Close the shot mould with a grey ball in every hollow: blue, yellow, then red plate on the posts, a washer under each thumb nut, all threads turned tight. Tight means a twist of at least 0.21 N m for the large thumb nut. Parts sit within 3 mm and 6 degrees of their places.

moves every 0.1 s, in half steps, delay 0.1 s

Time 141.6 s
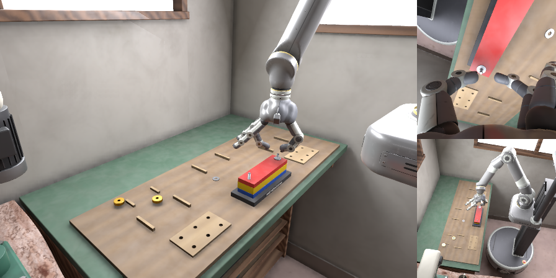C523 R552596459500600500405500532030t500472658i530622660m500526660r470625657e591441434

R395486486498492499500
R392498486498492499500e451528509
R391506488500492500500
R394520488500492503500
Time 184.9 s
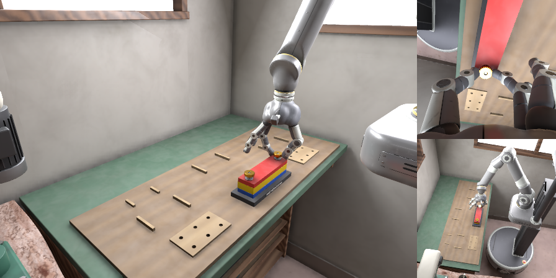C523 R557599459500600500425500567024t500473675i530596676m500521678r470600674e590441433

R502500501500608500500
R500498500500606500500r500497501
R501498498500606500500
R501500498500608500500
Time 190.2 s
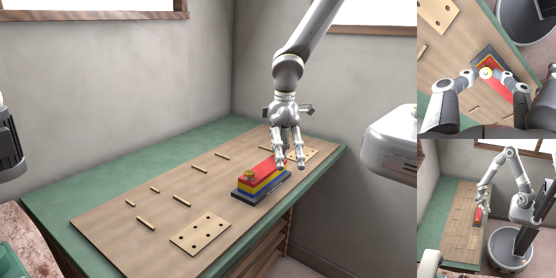C523 R557599458500600500505500400026t500472676i530624657m500522679r470624657e609447447

R500500500500554500500t500513496i500493506m500483493r500493506
R499500502500584500500i500492506r500492506
R499500502500600500500i500492506r500492506
R500498500500604500500i500492506r500492506
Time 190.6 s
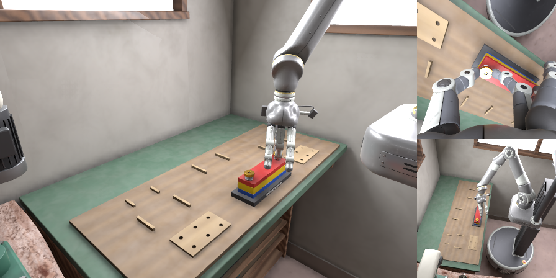C523 R557599458500600500459500409022t500475675i530617663m500520678r470617663e604445444

R500498500500606500500i500492505r500492505e476490482
R499500502500606500500i500492505r500492505
R499500502500604500500i500492505r500492505
R500498500500604500500i500492505r500492504
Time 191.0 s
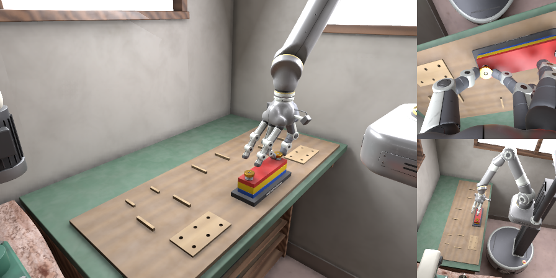C523 R557600459500600500409500458022t500475675i530608669m500520678r470608669e600443441

R500498500500606500500i500492504r500492504
R500500500500606500500i500492504r500493504
R500500500500604500500
R502498501500604500500i500496502r500496503
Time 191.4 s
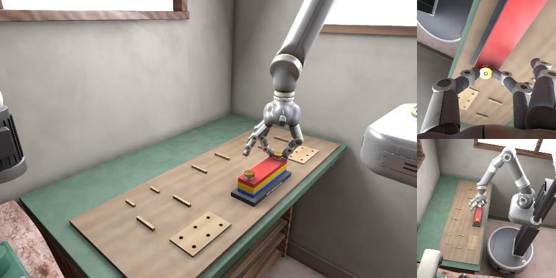C523 R557600459500600500407500537022t500475675i530599674m500520678r470599674e593441436

R502498501500606500500
R500500500500606500500
R500498500500604500500
R500498500500604500500
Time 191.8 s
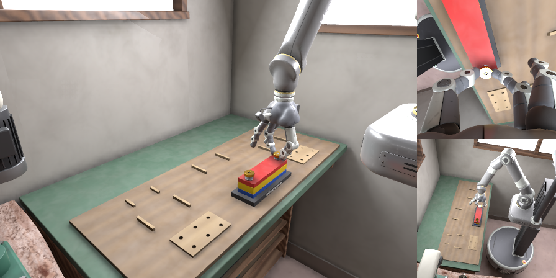C523 R557600459500600500463500593022t500475675i530595676m500520678r470595676e587441431

R501500498500606500500
R501498498500606500500
R501498498500604500500e477500478
R501500498500604500500
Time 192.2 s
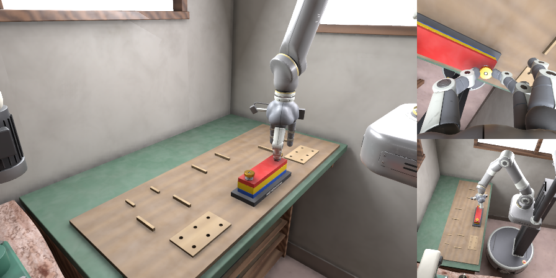C523 R557600459500600500552500586022t500475675i530595676m500520678r470595677e579440425

R501498498500604500500
R500498500500606500500
R500500500500606500500
R500498500500604500500
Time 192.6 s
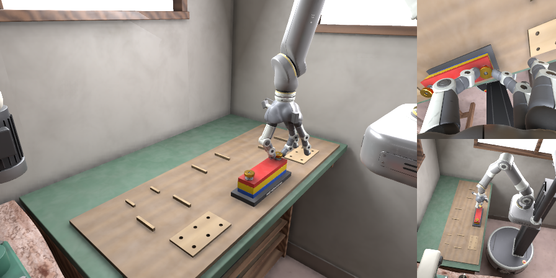C523 R558600459500600500595501531022t500475675i530595676m500520678r470595677e575441421

R498498499501604498500e470506473
R498500499501596498500t500506498m500492497
R500498500500580500500t500499500m500499500
R500498500500554500500t500498500m500501500
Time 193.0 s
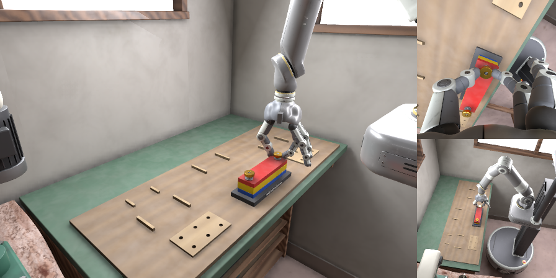C523 R557600459500600500589500454023t500475675i530595676m500521678r470595677e568442415

R500500500500524500500t500497500m500502500
Rt500496500m500503500
hold
Rt500499500i500502499m500503500r500502499
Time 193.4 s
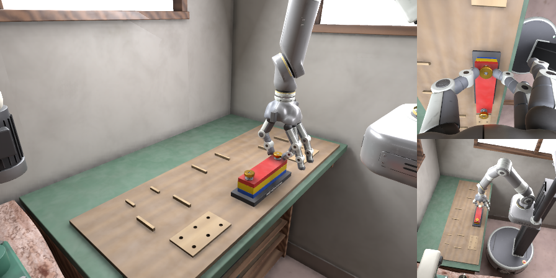C523 R557600459500600500575500433028t500472675i530595676m500523678r470595677e566443413

R501500498500480500500i500515492m500503500r500515491
R500500500500444500500i500520489m500503500r500517490
R502500501500416500500i500520488r500516490
R502498501500402500500t500499500i500515489r500515489
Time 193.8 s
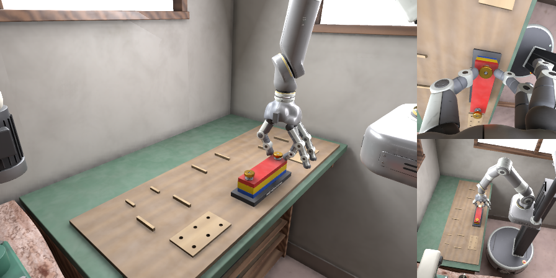C523 R557600458500600500586500450033t500470675i530608670m500527678r470606670e567442415

R500498500500396500500i500510492r500513491
R499500502500394500500r500510492
R500500503500396500500i500505496
R500500503500396500500
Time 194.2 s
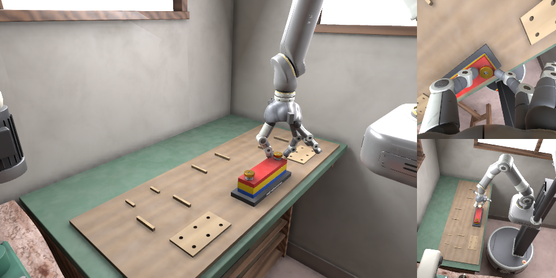C523 R557600459500600500597500526035t500470676i530622659m500528678r470622659e574441420

R500500500500394500500
R500500500499396502500
R500500500497396500500i500502498
R499500502498396499500
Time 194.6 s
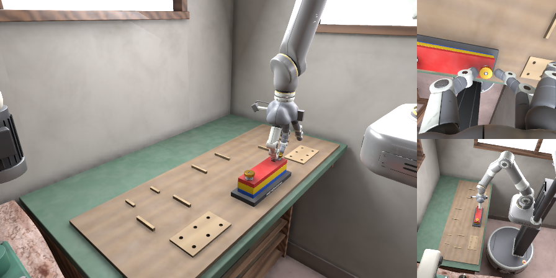C523 R557600459500600500539500592035t500469676i530623658m500528678r470624657e582440427

R498500499500396500500
R498500499500396500500e534502525
R500500500500396500500
R500500500500396500500
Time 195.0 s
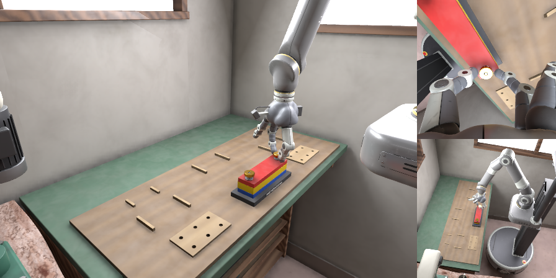C523 R557600459500600500468500595035t500469676i530623659m500528678r470624657e586441430

R498500499500394500500
R500500497500396500500
R501500498498396499500
R500500500498396499500
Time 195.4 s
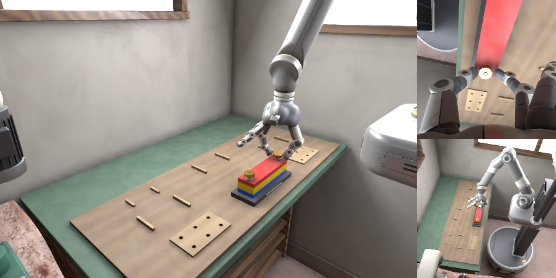C523 R557600459500600501409500542035t500469676i530623659m500528678r470624657e593441435

R500500500500396500500
R501500498500396500500
R501500498500396500500
R500500500500396500500
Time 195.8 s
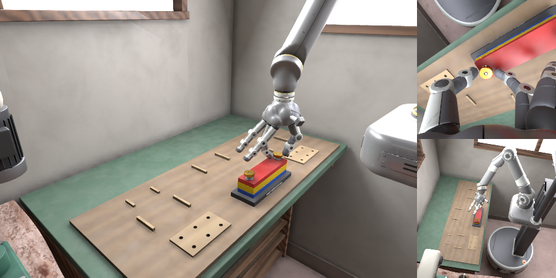C523 R557599459500600500411500454035t500469676i530623659m500528678r470624657e601443441

R500500500500394500500
R501500498500394500500
R501500498500404500500t500504500i500502498m500495500
R500500500500420500500
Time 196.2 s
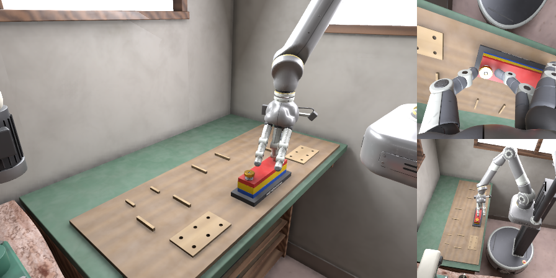C523 R557599458500600500472500404035t500469676i530623659m500528678r470624657e607446445

R500500500500446500500t500504500m500495500e521512515
R500500500500476500500t500504500m500495500
Rt500499500m500495500
R500500500t500499500m500494500
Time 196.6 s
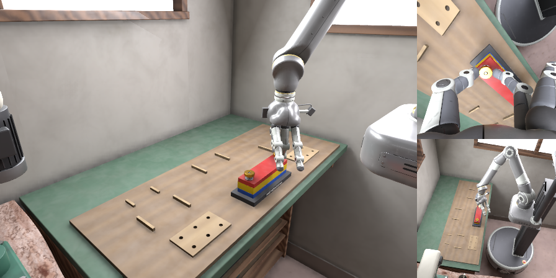C523 R557600458500600500506500400026t500473676i530622660m500522678r470624657e610447447

Rt500504499i500502498m500494498r500499501
R500500500500522500500t500509497i500499501m500489495r500494505
R499500502500556500500t500513496i500494504m500483493r500493506
R499500502500584500500i500492506r500492506
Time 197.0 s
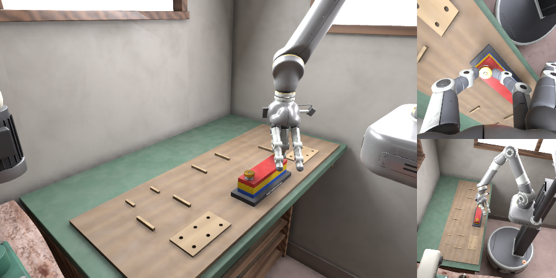C523 R557600458500600500499500400024t500473676i530621660m500520678r470623658e609447447

R499500502500598500500i500492506r500492506
R499500502500604500500i500492505r500492506
R500498500500606500500i500492505r500492505
R500498500500606500500i500492505r500492505
